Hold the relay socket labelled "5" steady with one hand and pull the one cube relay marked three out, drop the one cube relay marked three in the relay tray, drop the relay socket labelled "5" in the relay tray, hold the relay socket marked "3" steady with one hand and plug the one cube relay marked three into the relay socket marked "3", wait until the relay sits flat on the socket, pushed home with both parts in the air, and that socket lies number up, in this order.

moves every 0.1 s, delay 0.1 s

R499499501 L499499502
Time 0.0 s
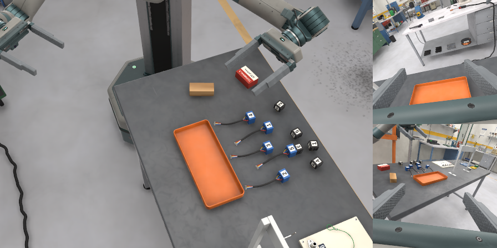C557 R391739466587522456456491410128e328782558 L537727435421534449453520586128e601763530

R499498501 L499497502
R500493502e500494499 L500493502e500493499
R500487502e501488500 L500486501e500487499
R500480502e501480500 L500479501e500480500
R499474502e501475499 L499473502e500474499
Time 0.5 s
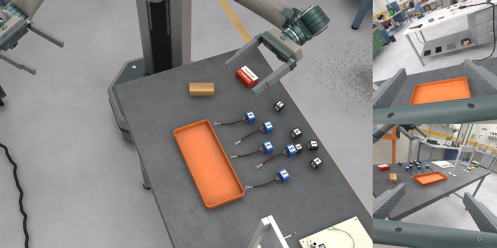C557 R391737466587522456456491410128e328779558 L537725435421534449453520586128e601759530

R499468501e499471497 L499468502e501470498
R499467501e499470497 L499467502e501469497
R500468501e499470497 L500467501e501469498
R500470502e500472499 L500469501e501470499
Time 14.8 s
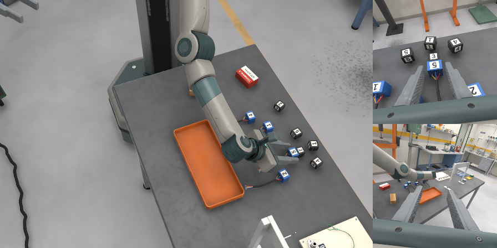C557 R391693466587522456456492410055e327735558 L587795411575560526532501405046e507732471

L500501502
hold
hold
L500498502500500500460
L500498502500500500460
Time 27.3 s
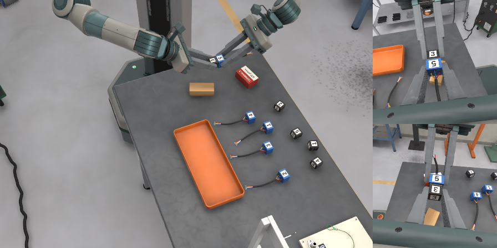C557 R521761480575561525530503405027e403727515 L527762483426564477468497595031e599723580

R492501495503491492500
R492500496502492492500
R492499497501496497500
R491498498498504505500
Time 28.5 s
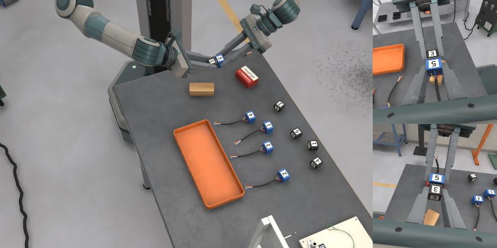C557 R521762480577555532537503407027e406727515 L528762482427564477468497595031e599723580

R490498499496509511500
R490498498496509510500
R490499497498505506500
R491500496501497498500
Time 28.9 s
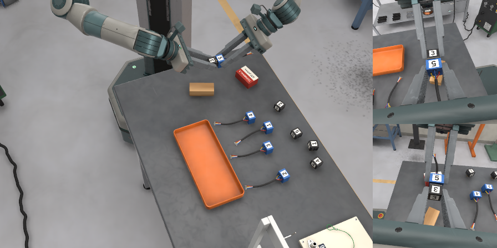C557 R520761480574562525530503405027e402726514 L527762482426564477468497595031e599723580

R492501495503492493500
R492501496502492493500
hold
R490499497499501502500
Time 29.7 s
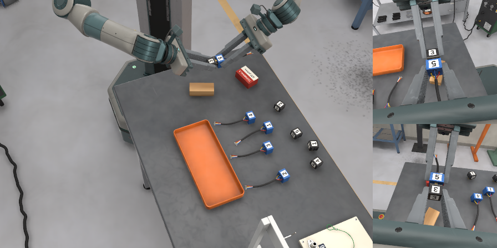C557 R517762478574561528533503406027e402726514 L529762483428565477467497595031e598724581

R492497498 Le493511500
L500499502500500499500
R499499501
hold
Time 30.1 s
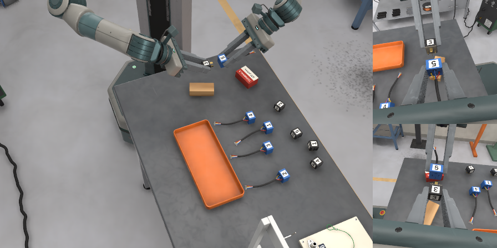C557 R516761477574562527532503405027e400725513 L530762483429566477467497594031e597726581

L499499501
hold
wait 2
Re499491495
Re496486492
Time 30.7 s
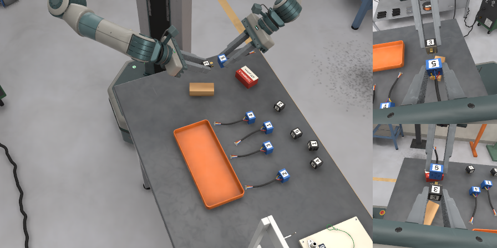C557 R516762477574561527532503405027e400725513 L530762483429566477467497594031e597726581

R497497500e493483490
R490492498
R482486493500501500500
R474482483499505500500
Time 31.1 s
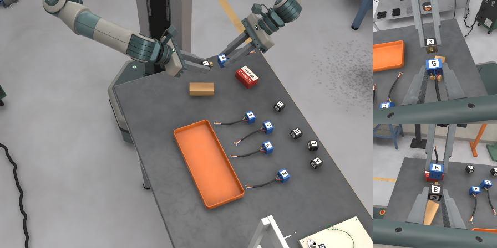C557 R514760477574562527532503405027e396720510 L530762483429566477467497594031e597726581

R471484473499510500500
R478494466499516499500
R488506463500520499500
R496516463499522499500
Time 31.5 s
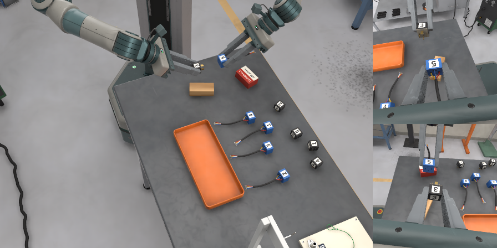C557 R506757467577562517520503402027e388718510 L530762483429566477467497594031e597726581

R499519462499523500500
R500520463498524500500
R499520463498524500500
R497521463498524500500
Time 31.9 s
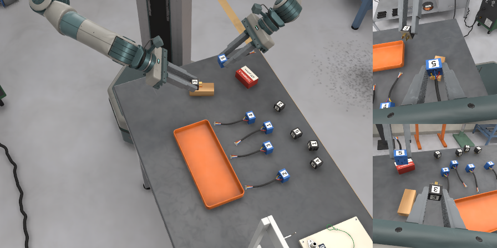C557 R506764454579562496494502400027e388721512 L530762483429566477467497594031e597726581

R496521463499523499500
R496521464499523499500
R495521464498523500500
R494522465498523500500
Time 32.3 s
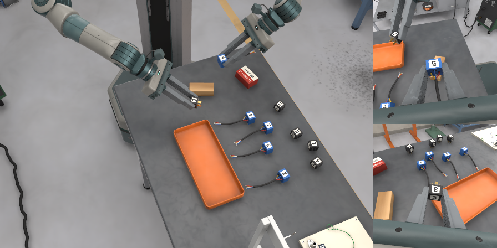C557 R505771441575561475467501405027e390724513 L530762483429566477467497594031e597726581

R493524466498522500500
R493529469499521500500
R495533473499518501500
R498536481499512501500
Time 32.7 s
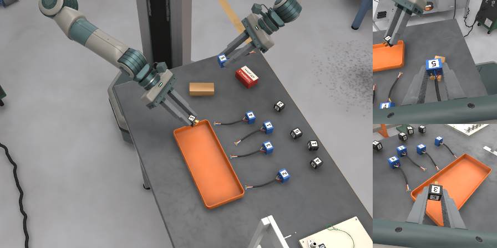C557 R503780430567561457445500416027e396728516 L530762483429566477467497594031e597726581

R500536488499507501500
R501533495
R501526498
R501515500
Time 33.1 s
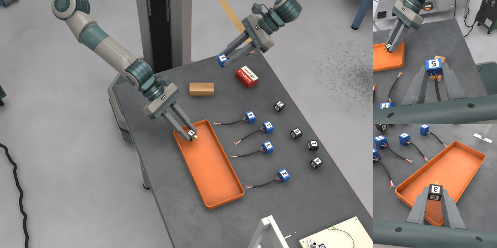C557 R503792425562561451439499421027e404732518 L530762483429566477467497594031e597726581

hold
R500501502
hold
hold
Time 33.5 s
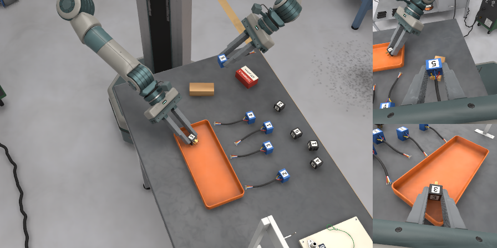C557 R503795425562561451438499421027e405732518 L530762483429566477467497594031e597726581

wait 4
R500498502
hold
hold
hold
Le507488497
Le514476496
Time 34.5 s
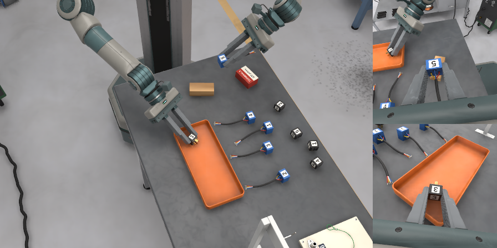C557 R504795425562561451438499421027e405732518 L530762483429566477467497594031e597725581

Le519468495
Le519466494
Le518466493
R499499501500501500519 L499497499499500501500e516468491
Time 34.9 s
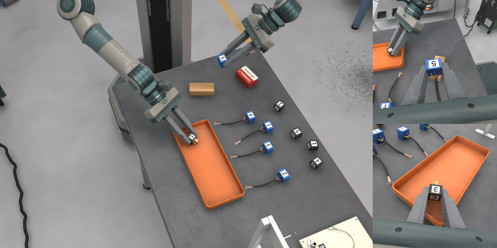C557 R504795425562561451438499421027e405732518 L530762483429567477467497594031e604714579

L497495493497498503500e511477492
L495492484494496505500
L492486474490494508500
R500498502 L491481465487492511500
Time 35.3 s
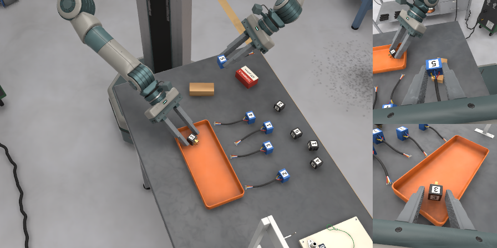C557 R504795425562561451438499422046e406732519 L529761480427563473465500594031e606710578

L492478459485491512500
L493476456484490513500
L495474456483489513500
L498473457483489512500
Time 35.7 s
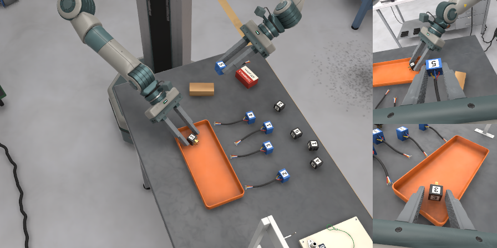C557 R504795425562561450438499422046e406732519 L526754465423546456455509589031e600722577

L501472457483488512500
L505472457483487512500
L508472457483486512500
L510473458484486511500
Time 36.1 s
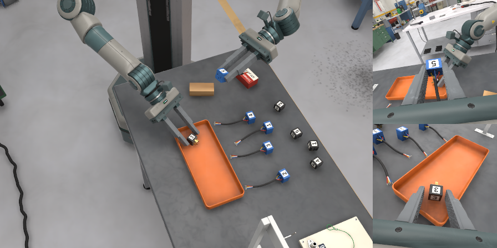C557 R504795425561561450438499422046e406732519 L527745450425525439442519579031e591736575

L513473459485485511500
L516474460486484510500
L519476460487483510500
L521478462487483510500
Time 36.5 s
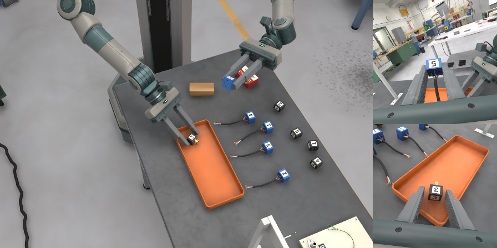C557 R504795425561561450438499422046e406732519 L532736436435505424427523564031e580748570

L524480463488482510500
L526482464489481510500
L528484465490480510500
L529487466491480510500
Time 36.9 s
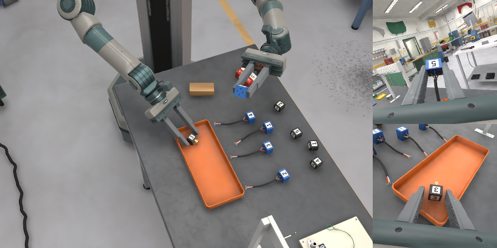C557 R504795425561561450438499422046e406732519 L540730423453487413413521544031e568759564

L531491467493479510500
L531494469494479510500
L532498471496479509500
L531502472497478510500e497502480
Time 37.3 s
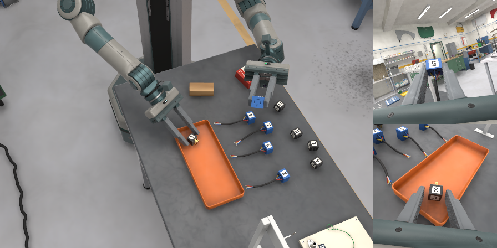C557 R504795425561561450438499422046e406732519 L551728411476475406403514521031e557765556

L531506472499478510500
L529511474501478510500
L527516475503479509500
L525522477505479509500
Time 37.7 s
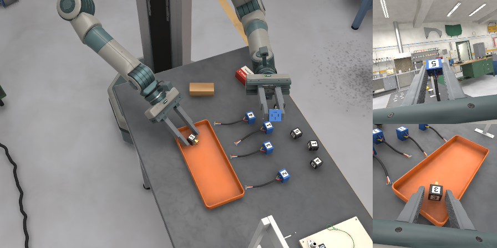C557 R504795425561561450438499422046e405732519 L561730401503472404400502496031e564761549

L520526477507480510500
L516530478509480510500
L509533479511481510500
L504537480513483510500
